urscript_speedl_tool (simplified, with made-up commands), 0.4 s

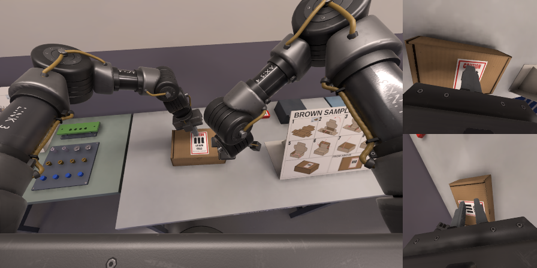R 74 527 333, -3 87 49, 5 49 -87, 20. L -25 597 430, 31 95 2, 95 -31 5, 0. Base. Head 0 54. Camera 692, 0 81 58, 100 0 0

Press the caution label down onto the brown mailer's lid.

right: speedl(in_tool([0.190, -0.028, -0.076, -0.42, 0.02, -0.01]), a=5)
right: rq_move(208)
left: speedl(in_tool([-0.069, -0.004, 0.014, 0.00, 0.00, 0.00]), a=5)
left: rq_move(254)
set_base([0.000, 0.000, 0.000])
set_head([0.00, 0.00])
